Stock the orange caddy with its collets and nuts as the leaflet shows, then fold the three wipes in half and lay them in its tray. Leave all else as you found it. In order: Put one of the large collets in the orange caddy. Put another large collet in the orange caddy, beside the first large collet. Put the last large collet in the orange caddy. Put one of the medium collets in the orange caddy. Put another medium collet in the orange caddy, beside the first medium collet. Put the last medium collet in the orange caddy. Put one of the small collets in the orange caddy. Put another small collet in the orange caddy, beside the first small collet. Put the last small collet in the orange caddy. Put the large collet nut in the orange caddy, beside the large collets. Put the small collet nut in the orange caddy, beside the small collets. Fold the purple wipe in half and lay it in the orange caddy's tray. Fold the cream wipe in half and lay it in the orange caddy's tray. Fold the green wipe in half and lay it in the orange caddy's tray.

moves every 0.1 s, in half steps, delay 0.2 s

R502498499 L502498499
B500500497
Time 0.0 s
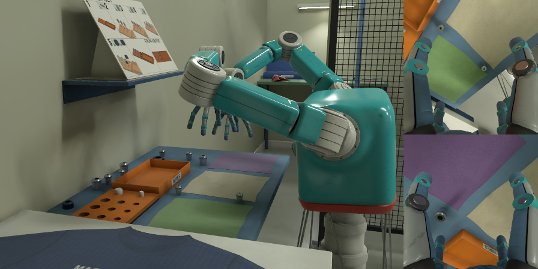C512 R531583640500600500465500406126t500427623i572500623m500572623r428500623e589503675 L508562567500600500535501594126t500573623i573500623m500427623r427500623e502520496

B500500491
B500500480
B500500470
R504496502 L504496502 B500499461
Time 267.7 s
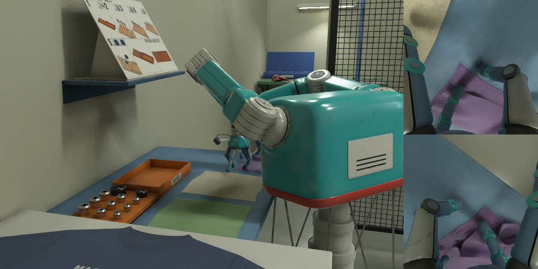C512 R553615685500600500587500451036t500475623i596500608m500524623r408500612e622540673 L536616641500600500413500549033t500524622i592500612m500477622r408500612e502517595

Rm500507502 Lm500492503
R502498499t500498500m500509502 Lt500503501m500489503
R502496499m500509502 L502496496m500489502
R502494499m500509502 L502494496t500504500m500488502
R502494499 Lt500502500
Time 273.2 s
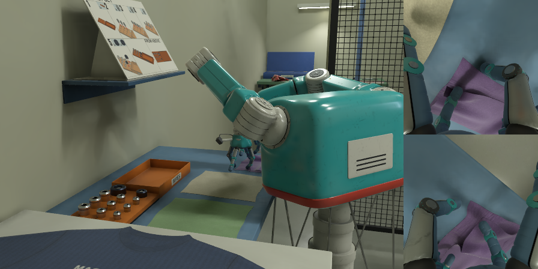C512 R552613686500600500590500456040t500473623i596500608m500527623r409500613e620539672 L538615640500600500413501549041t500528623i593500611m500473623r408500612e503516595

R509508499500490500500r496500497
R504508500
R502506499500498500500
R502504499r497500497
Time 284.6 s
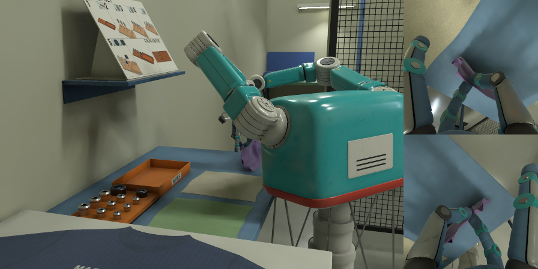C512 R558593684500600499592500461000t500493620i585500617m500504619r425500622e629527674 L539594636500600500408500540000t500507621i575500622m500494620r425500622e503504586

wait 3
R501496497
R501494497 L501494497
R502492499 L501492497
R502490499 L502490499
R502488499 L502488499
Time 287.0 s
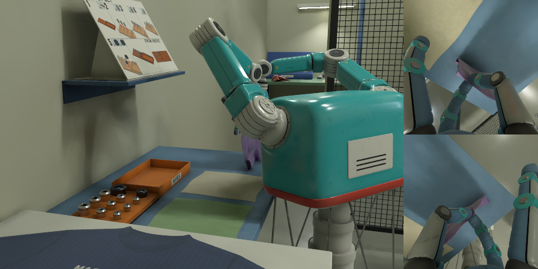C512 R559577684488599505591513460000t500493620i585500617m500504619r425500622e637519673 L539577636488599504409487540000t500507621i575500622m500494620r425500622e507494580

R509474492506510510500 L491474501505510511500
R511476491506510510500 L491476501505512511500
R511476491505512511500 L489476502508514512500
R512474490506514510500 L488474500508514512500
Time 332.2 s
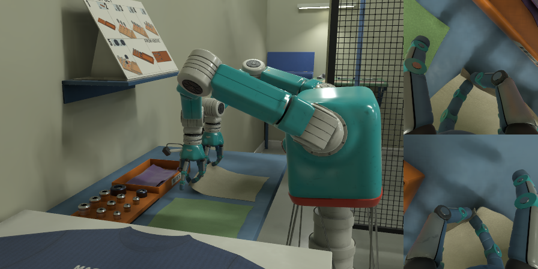C512 R511608625497600501592503460000t500493620i576500622m500505619r425500622e555528678 L492607576496600498409497540000t500508620i575500622m500496618r424500622e501515516

R502462499504500510500m500489493 L502462499505500508500
R503460501504498510500 L502460499505500508500
R502460499505498511500 L502460499504500510500
R502460499505500511500 L502460499505498511500
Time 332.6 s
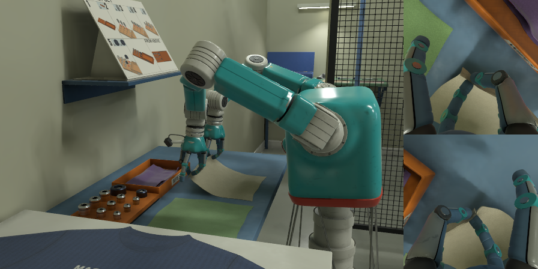C512 R511601625492600502592508461000t500493620i576500622m500505619r425500622e557524678 L492601576491600500409492540000t500508620i575500622m500496618r424500622e503510514

R503458501505500511500 L503460498506498513500
R503458501505498511500 L503460498504500514500
R502460499506498513500 L502460499504500514500
R502460499506500513500 L502460499506498513500
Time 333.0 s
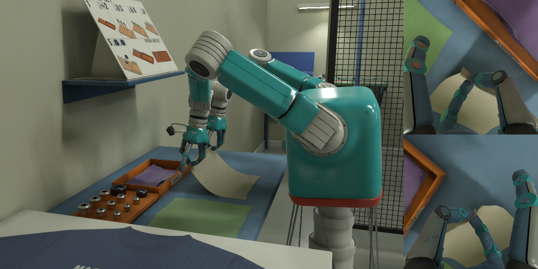C512 R511593625483598506591517462000t500493620i576500622m500505619r425500622e560518679 L492593576483598504409483538000t500508620i575500622m500496618r424500622e507504511

R502460499504500514500 L502460499506498513500e524470489
R504460500505498516500e519470497 L503460498506500513500
R504458500507498515500 L504460500507500515500
R503458498506500513500 L503460498507498515500
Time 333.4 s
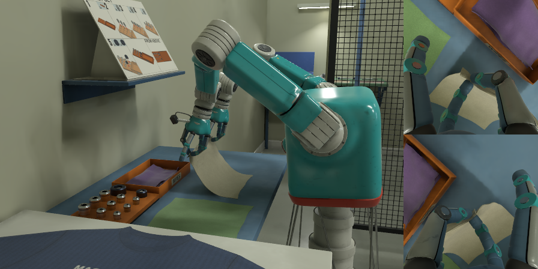C512 R511584625474596509589528463000t500493620i576500622m500505619r425500622e563513679 L492584576473596508411472537000t500508620i575500622m500496618r424500622e511498509

R502460499505500516500 L502460499507498515500
R503460501505498516500 L502460499504498514500
R503460501506498513500 L502460499504498514500
R502460499506498513500 L502460499507500515500
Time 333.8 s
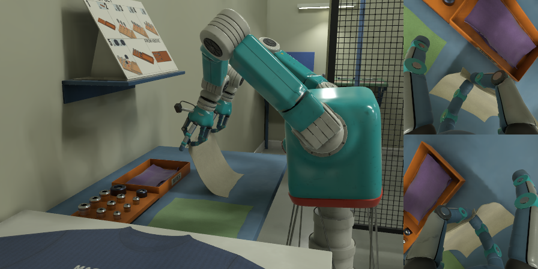C512 R511575625462591514585541466000t500493620i576500622m500505619r425500622e568506678 L492575576461591513415459534000t500508620i575500622m500496618r424500622e517491505

R502460499507498515500 L502460499507500515500
R502458499505500516500 L502460499506498513500
R503458501504500514500 L503460498506498513500
R500460500506498513500 L502460499506498513500e524480489
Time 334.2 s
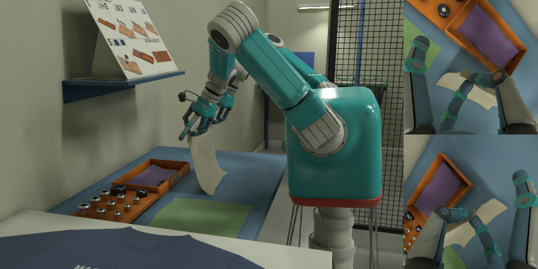C512 R511567625453587517581550469000t500493620i576500622m500505619r425500622e570503678 L492567576453587516419450532000t500508620i575500622m500496618r424500622e521488503

R496460498506498513500 L498460497506498513500
R493460497505498511500 L492462495503498512500
R488464496504498510500e509484492 L488464496505498511500
R485466495504498510500 L485464495505500511500
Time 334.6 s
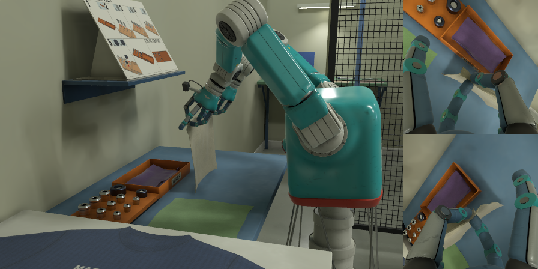C512 R510559625444581519576559472000t500493620i576500622m500505619r425500622e573500677 L492559576445581519424441528000t500508620i575500622m500496618r424500622e525484500

R482466495504500510500 L484466494504500510500
R478468495504500510500 L479470492503498508500
R472476494503498508500 L472476494503498508500e488512484
R468484494503498508500 L470482493503498508500e479518482
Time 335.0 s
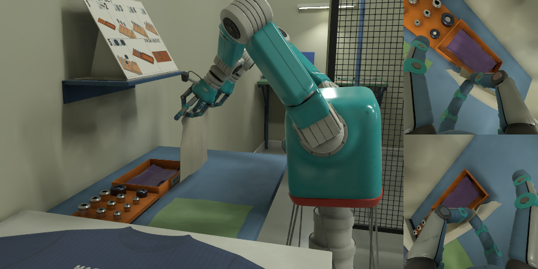C512 R507551624438576521572565474000t500493620i576500622m500505619r425500622e574497675 L488552575438576521429435526000t500508620i575500622m500496618r424500622e527483497

R465490494502498506500t500507496 L467490493503498505500e483514487
R468494494502498503500 L468494494502500503500e488510493
R469496496502500503500 L470496493502500503500
R471498495 L471498492
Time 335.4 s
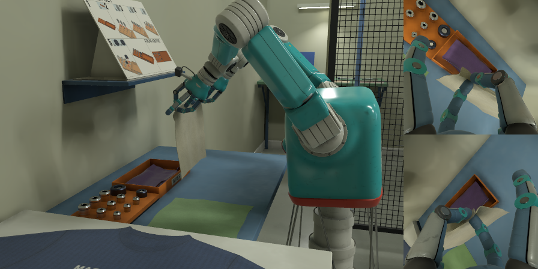C512 R498548623434572522568569477000t500493620i576500622m500505619r425500622e571497672 L480548573434572522432431523000t500508620i575500622m500496618r424500622e524486494

R472498494501498502500 L472498494501498502500
R475498497 L476498496
R477498498 L479498497
R481498496 L481498496
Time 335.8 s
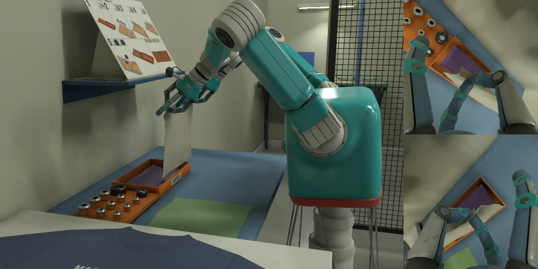C512 R492548622433571522568570478000t500493620i576500622m500505619r425500622e568499670 L474548572433571522432430522000t500508620i575500622m500496618r424500622e522488493

R483496496 L483496496
R486496497 L488496496
R489496498 L491496496
R490496499 L491498496500498500500
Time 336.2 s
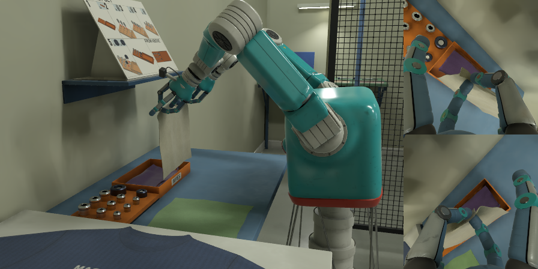C512 R487548622433571522567570478000t500493620i576500622m500505619r425500622e565500668 L469548572433571522433429522000t500508620i575500622m500496618r424500622e520490492

R493498500 L492498498
R494498499
L499496498
hold
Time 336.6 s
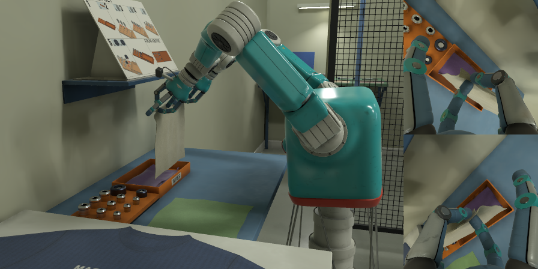C512 R485548621433571522567570478000t500493620i576500622m500505619r425500622e564501667 L467548571433571521432430521000t500508620i575500622m500496618r424500622e520490492

R502498499500498500500
hold
hold
R503496501
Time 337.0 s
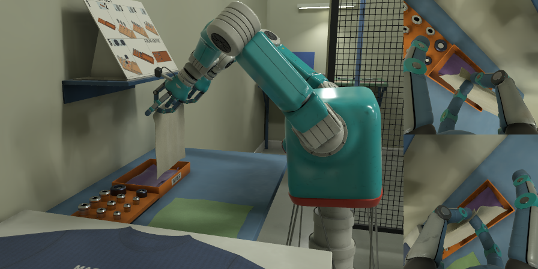C512 R484548621433571521568570478000t500493620i576500622m500505619r425500622e564501667 L467548571433571521432430521000t500508620i575500622m500496618r424500622e520490492

hold
hold
R503496501
hold
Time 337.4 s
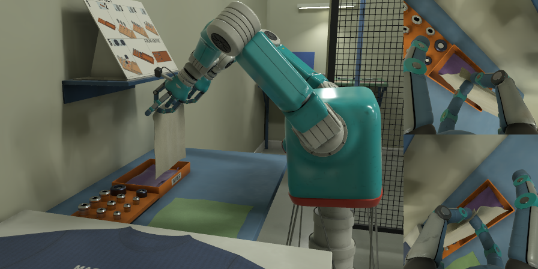C512 R484548621433571521568570479000t500493620i576500622m500505619r425500622e564501667 L467548571433571521432430521000t500508620i575500622m500496618r424500622e520490492

hold
hold
hold
hold
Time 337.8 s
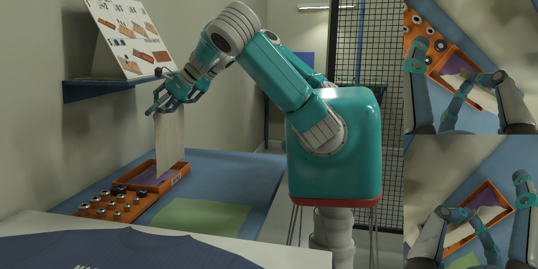C512 R484548621433571521568570479000t500493620i576500622m500505619r425500622e564501667 L467548571433571521432430521000t500508620i575500622m500496618r424500622e520490492

hold
hold
hold
hold
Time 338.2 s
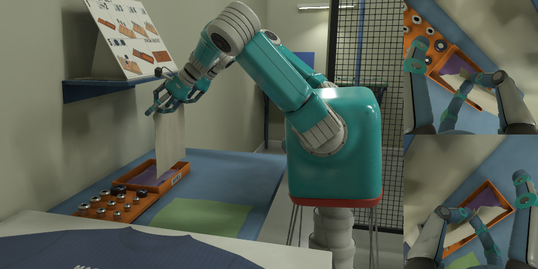C512 R484548621433571521568570479000t500493620i576500622m500505619r425500622e564501667 L467548571433571521432430521000t500508620i575500622m500496618r424500622e520490492

hold
hold
hold
hold
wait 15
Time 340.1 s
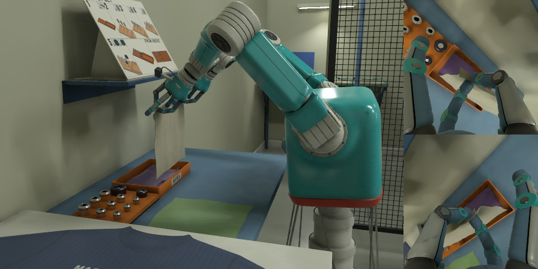C512 R484548621433571521568570479000t500493620i576500622m500505619r425500622e564501667 L467548571433571521432430521000t500508620i575500622m500496618r424500622e520490492

hold
R502498499 L502500499
R502500499
R502504499 L502504499
R502508499 L502506499
R502510499 L502510499
R503512498 L502514496
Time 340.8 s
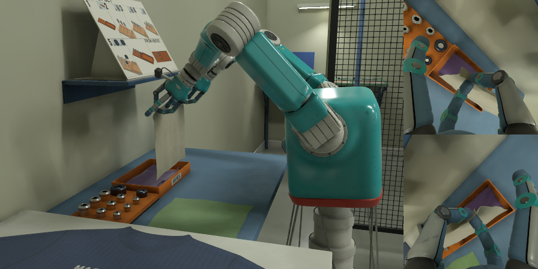C512 R484548621433571521568570479000t500493620i576500622m500505619r425500622e564501667 L467549571433571521432430521000t500508620i575500622m500496618r424500622e519490492

R503516498 L502516496e498500504
R503520498 L502518496e499500506
R503522498 L503520498
R501522497e495504496 L502522499
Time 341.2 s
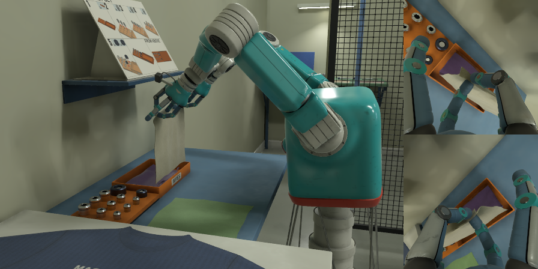C512 R484552621433571521568570479000t500493620i576500622m500505619r425500622e563502667 L467552571433571522432430521000t500508620i575500622m500496618r424500622e519491493

R499520498 L497522499
R496518500 L494520499
R490518504 L491518501
R486518504 L488518503
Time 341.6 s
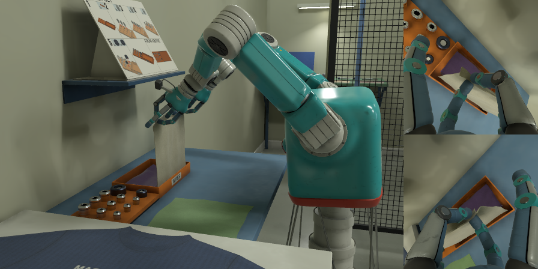C512 R484557620433571521568570479000t500493620i576500622m500505619r425500622e561503667 L467558570433571521432430521000t500508620i575500622m500496618r424500622e517492494

R486516504 L486516504
R486516504 L486514504
R487516506 L486516504
R487516506 L486516504
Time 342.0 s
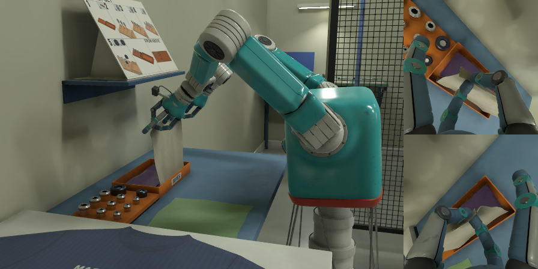C512 R481562621433571521568570478000t500493620i576500622m500505619r425500622e559507666 L463563571433571521432430521000t500508620i575500622m500496618r424500622e514495496

R486516504 L486514504
R486514504 L486514504
R486514504 L486514504
R486516504 L486514504
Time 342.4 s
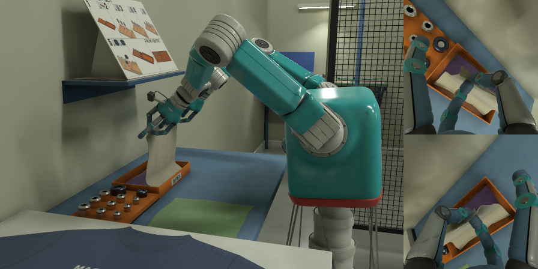C512 R478566623433571521568570478000t500493620i576500622m500505619r425500622e557509666 L460566572433571521432430522000t500508620i575500622m500496618r424500622e512497498

R484514505 L484514505e494506513
R484512505 L484514505
R484514505 L484512505
R484516505 L485514502
